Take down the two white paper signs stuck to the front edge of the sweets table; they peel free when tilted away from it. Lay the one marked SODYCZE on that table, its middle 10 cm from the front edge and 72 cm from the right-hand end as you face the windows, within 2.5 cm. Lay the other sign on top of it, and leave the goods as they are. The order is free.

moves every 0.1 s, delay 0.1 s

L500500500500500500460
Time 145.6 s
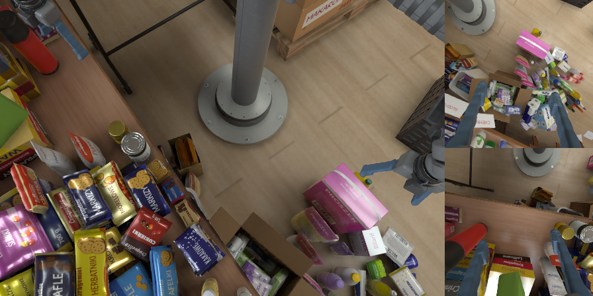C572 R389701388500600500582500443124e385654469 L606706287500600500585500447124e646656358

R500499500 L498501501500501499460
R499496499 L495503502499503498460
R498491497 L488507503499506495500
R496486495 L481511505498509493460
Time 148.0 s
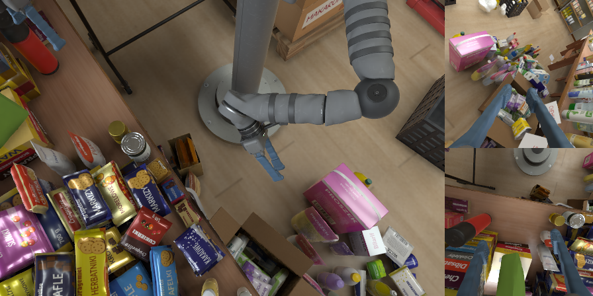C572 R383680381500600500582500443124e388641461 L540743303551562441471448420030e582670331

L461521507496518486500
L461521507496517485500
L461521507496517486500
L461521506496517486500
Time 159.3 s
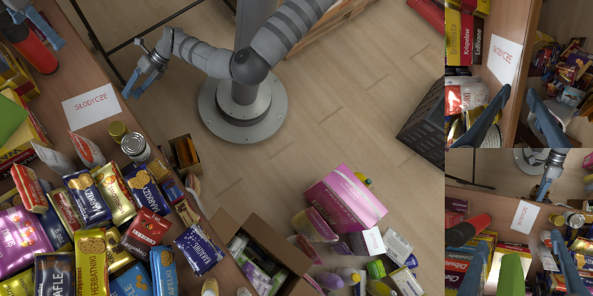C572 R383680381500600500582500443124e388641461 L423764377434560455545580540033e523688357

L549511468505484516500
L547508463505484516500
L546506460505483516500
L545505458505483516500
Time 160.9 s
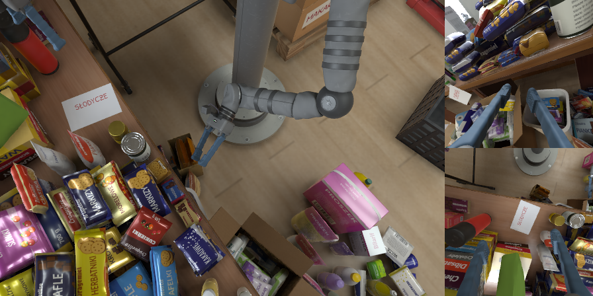C572 R383680381500600500582500443124e388641461 L483771315453529417441559555033e581706346

L534503448505483516500e515500501
L533503447505484515500
L531503447505484515500
L529503446505484516500
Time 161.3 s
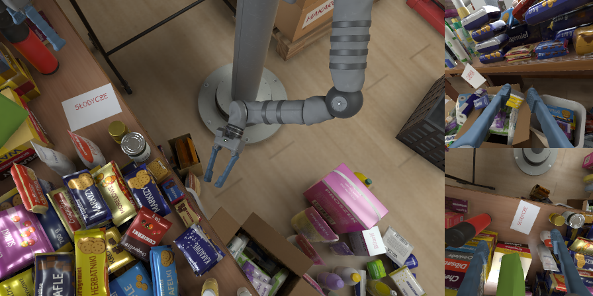C572 R383680381500600500582500443124e388641461 L495772296465527410421542544033e586706346

L528505446505484516500
L526506445506484516500
L523507445506484515500
L520507445506484515500e482499498
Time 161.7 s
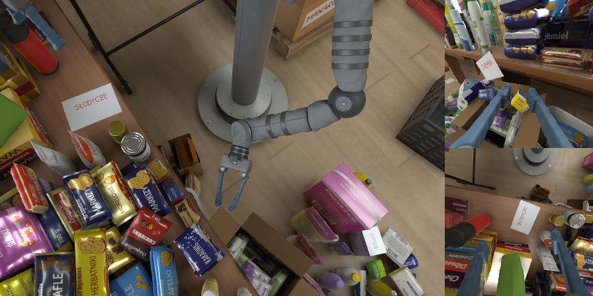C572 R383680381500600500582500443124e388641461 L505773276477527406407522529033e586707347

L515508449505485514500
L511508455504487513500
L506507467503490509500
L503505478503493506500
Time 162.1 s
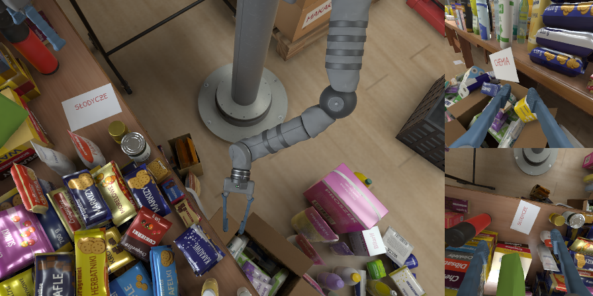C572 R383680381500600500582500443124e388641461 L510776258489530405401504512033e577707347

L501502489
hold
L500501499500500500500
hold
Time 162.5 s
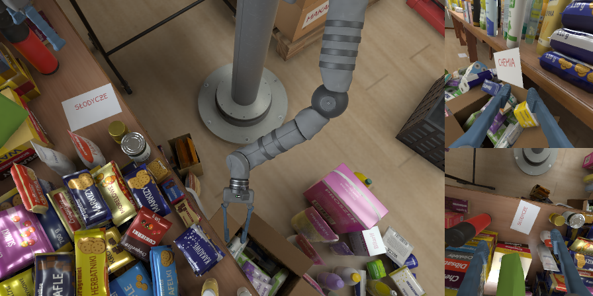C572 R383680381500600500582500443124e388641461 L510777254492531405400500508033e575707347

hold
L498502498
L495504495
L493507488
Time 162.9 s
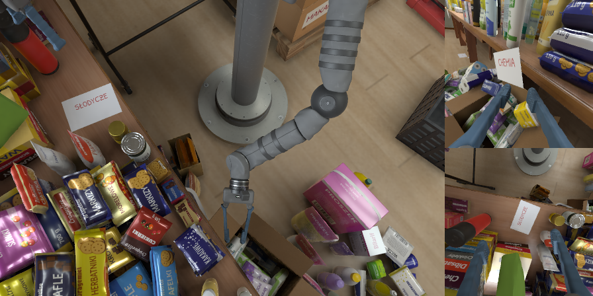C572 R383680381500600500582500443124e388641461 L510778254492531405400500508033e573707347

L492508483
L496508478
L501506477500500501500
L506504480501499504500
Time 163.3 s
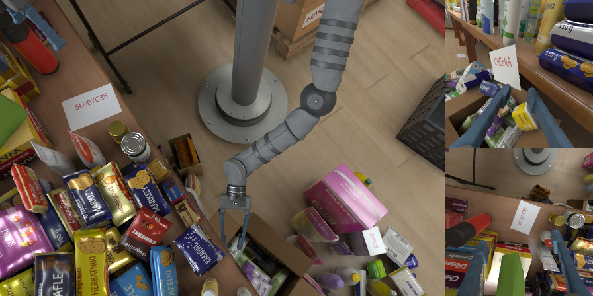C572 R383680381500600500582500443124e388641461 L508781247492531405400500508033e564708349

L508502486501498506500
L506501493501497507500
L505500498501497507467
L503500501501497510500
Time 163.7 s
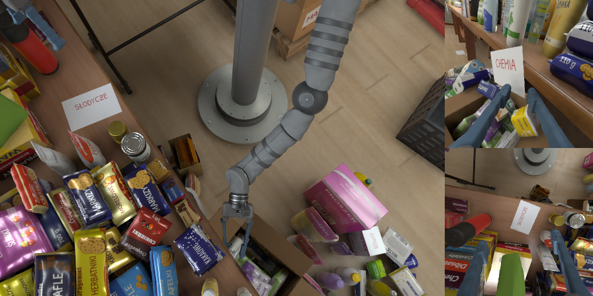C572 R383680381500600500582500443124e388641461 L510781243492531405400493506033e562708350

L503500501501496512500
L501500501500497510500
hold
hold
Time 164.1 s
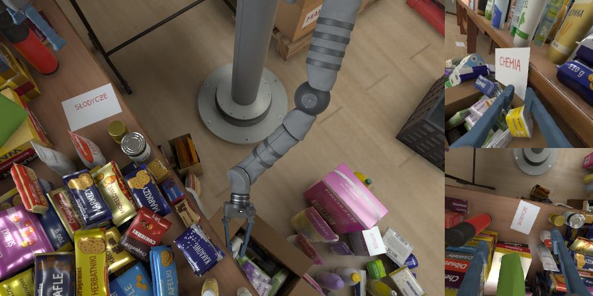C572 R383680381500600500582500443124e388641461 L511781243492531405402481502000e563709350

hold
hold
hold
hold
L500500502
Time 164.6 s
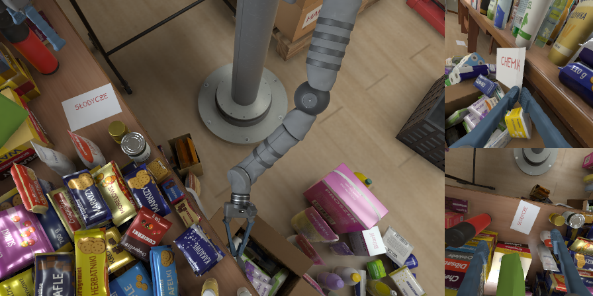C572 R383680381500600500582500443124e388641461 L511781243493531405402480501000e563709350

L504500504
L510500509
L515501515
L522502525e543498494
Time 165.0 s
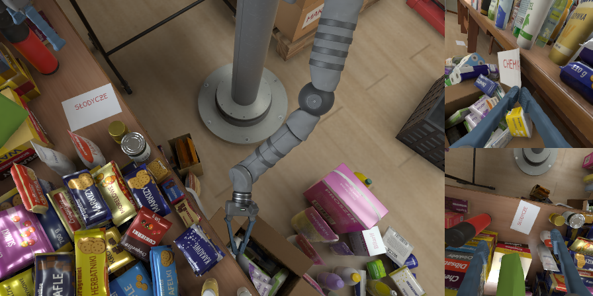C572 R383680382500600500582500443124e388641461 L514781246492531405402480501000e570709349

L524501535
L521500549
L516498557499501499500
L508495563497503497500
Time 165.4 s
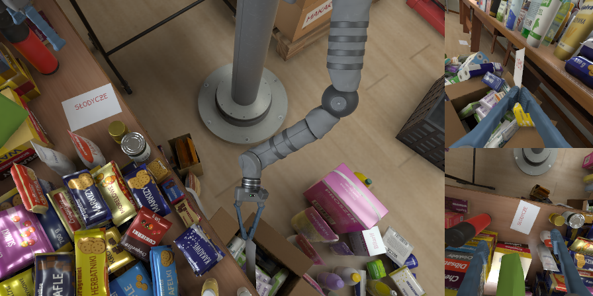C572 R383680381500600500582500443124e388641461 L522782261492531405402480502000e587709349

L502492565494505494500
L495488566491508491500e522510513
L489485565489510488500
L484483564487512487500
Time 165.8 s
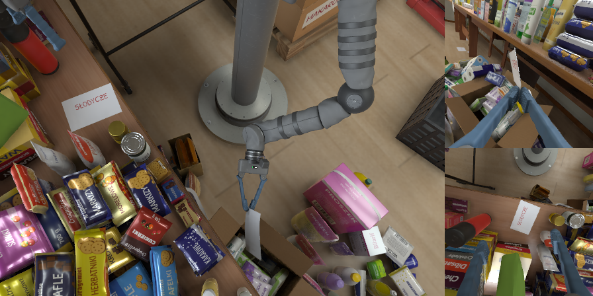C572 R383680381500600500582500443124e388641461 L521778284486524404401491512000e597712353

L480481563486513486500
L477480562486513486500
L474478561486513486500e497508507
L471477560486513486500
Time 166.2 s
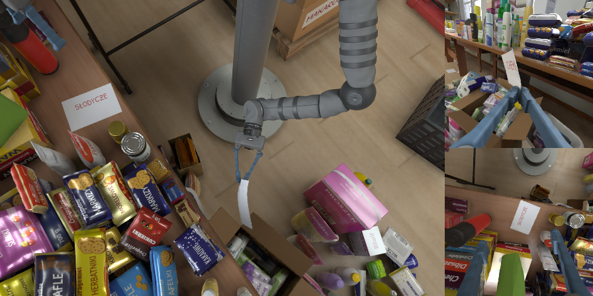C572 R383680381500600500582500443124e388641461 L514771307474512404404511527000e599716357

L468476558486514486500
L467475556487514486500
L466474555487513486500
L464473554487513486500e480503499
